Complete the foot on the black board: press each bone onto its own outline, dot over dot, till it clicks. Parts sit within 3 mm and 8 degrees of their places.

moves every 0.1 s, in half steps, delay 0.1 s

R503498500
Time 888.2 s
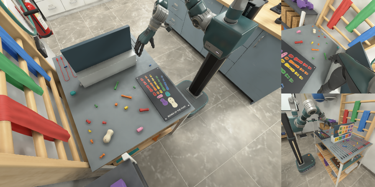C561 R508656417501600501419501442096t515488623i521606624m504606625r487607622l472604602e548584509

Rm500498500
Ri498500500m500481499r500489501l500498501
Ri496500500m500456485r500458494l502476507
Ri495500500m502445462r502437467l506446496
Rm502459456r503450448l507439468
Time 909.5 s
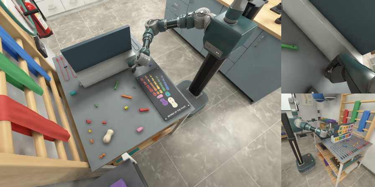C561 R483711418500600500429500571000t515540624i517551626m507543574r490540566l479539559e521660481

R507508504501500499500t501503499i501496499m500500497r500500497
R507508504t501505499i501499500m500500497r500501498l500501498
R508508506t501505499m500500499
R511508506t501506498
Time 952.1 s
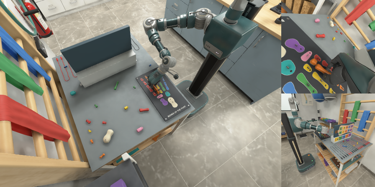C561 R522710384494599510419501442000t515535624i516557625m506544573r490540564l479539559e517651471

R503496500m500500497r500500497l501500497
R503482500m500500497
R503468500m500500497r500500497l500500498
R499464504493504499500m500500497l500500498e497476520
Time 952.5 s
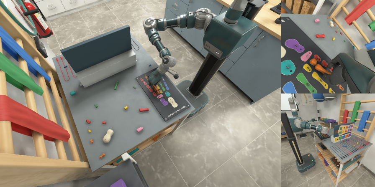C561 R522709384494599510419501442000t515535624i516557625m506544569r491540561l480539555e517651472

R494470511487508496500e501482533
R493492516484510493500m500500497r499501498l500501498
R494514511484510493500
R499516504490508496500m500500497
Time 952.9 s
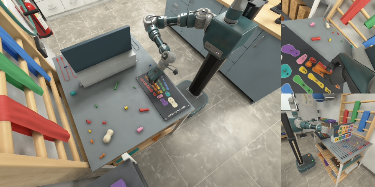C561 R521704386498600501415499447000t515535624i516557625m506544566r490540558l479540553e518649479

hold
Rm500501498r500501499l500501499
R503498500
hold
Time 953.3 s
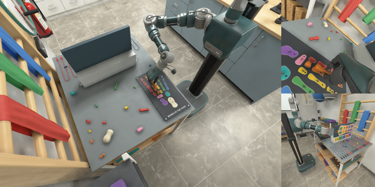C561 R521706386499600498414499449001t515535624i516557625m506545563r490541556l478541551e518650479

Rr500502499l500501499
R503504500499500499500
R503512500496500499500
R503516500496500499500
R503518500
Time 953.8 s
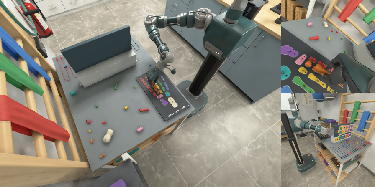C561 R521708386500600496414499449001t515535624i516557625m506545563r490543556l478542551e519651480

R503516500
R501514501
R501510501
R500506500
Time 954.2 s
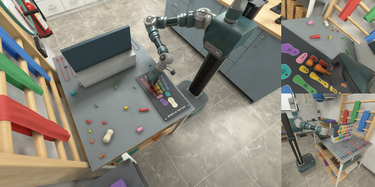C561 R521711386501600496414499449001t515535624i516557625m506545563r490543556l478542551e519652481

R501504499
hold
hold
Rt501505499i501496499
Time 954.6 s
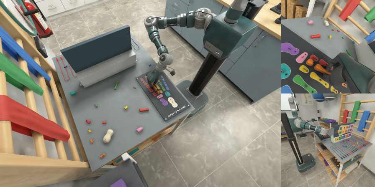C561 R521712386501600496414499449001t515535624i516557625m506545563r490543556l478542551e519653481

Rt500499500i500499500
Ri500501500
Rt500498500i500501500
Rt500497500i500502500
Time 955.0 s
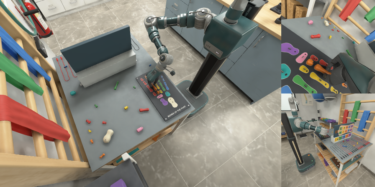C561 R521712386501600496414499449002t515534624i516558626m506545563r490543556l478542551e519653481

Ri500502500
R503502500t500497500
Ri499502499
R503498500t500497501
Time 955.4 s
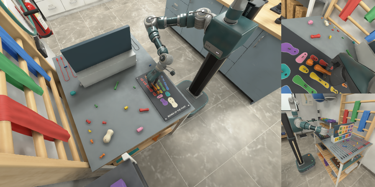C561 R521712386501600496414498449004t515533624i516559625m506545563r490543556l478542551e519653481

R504488501
R503480500t499497501i500500501
R503474500t500501500i500501501m500499504r500498504l500499503
R506480494503500500500t500507500i500498501m500498512r500497511l501497509
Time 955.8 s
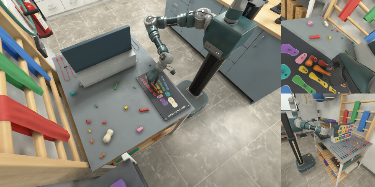C561 R521709386501600496414499449008t515530625i516561625m506545563r490543556l478542551e519652481

R510492487507500501500i500495500r500498510
R510500487507500501500t500507500i501494500
R507502493t500506500i501494500
R501502499t500506500i501494500
